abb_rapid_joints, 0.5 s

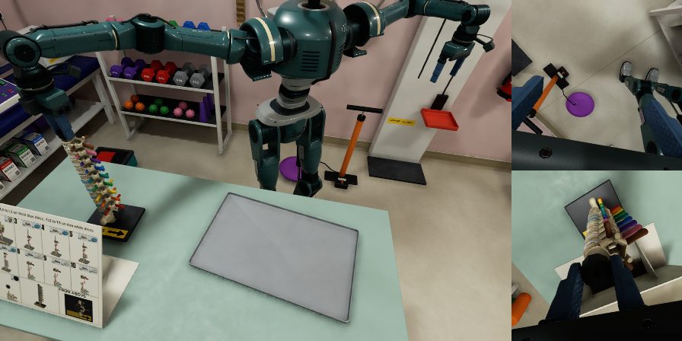R joints 54 112 -58 42 100 -98 -9, 82 -801 396, 0 0 -100, 83 56 0, 30. L joints 62 105 -51 117 102 -97 16, 294 469 366, 1 0 -100, 0 -100 0, 110. Torso joints 496. Base. Camera 820 -665 840, -61 36 -70, 49 87 2
T_ROB_R: MoveAbsJ [54.0,112.0,-58.1,42.4,100.2,-97.9,-9.3], vmax, fine, tool0;
T_ROB_R: g_MoveTo 29.8;
T_ROB_L: MoveAbsJ [61.5,104.5,-50.5,117.5,101.6,-96.7,16.3], vmax, fine, tool0;
T_ROB_L: g_MoveTo 110.0;
Set_torso [496.4];
Set_base [0.0,0.0,0.0];

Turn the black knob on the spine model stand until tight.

T_ROB_R: MoveAbsJ [53.3,112.4,-58.3,43.0,101.0,-97.4,59.0], vmax, fine, tool0;
T_ROB_R: g_MoveTo 25.0;
T_ROB_L: MoveAbsJ [61.5,104.5,-50.6,117.4,101.5,-96.7,16.3], vmax, fine, tool0;
Set_base [-0.2,0.1,0.0];
